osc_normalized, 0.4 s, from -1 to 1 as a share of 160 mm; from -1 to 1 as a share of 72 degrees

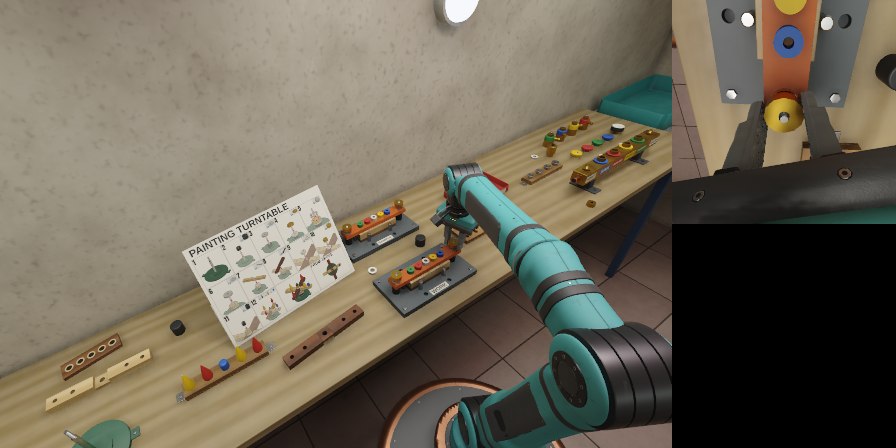R 418 166 92, 0 0 -100, 38 92 0, 30. Base. Camera -401 145 840, 69 34 -64, 36 -93 -11

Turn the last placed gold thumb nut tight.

[-0.002, 0.000, 0.004, 0.000, 0.000, -0.666, 1.00, 0.000, 0.000, 0.000]
